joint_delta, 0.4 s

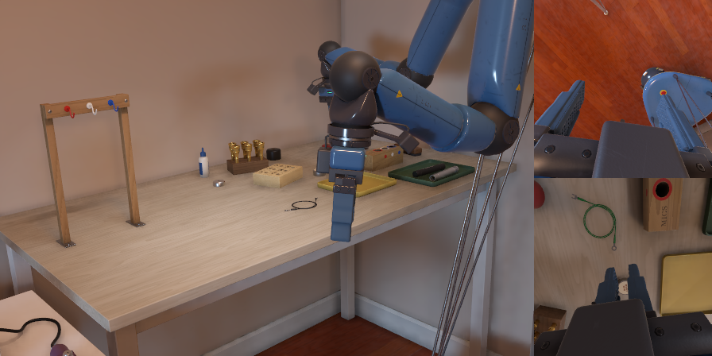R joints 40 21 84 -8 -106 81, 427 -542 950, -10 -8 -99, -84 54 4, 16. L joints 41 0 118 0 -112 -41, 352 451 982, 8 7 -99, 0 -100 -7, 94. Torso joints 786. Base. Camera 295 1308 1300, 19 -94 -27, -98 -18 -5

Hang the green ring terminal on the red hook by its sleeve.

R523533304490661666500 B500500500
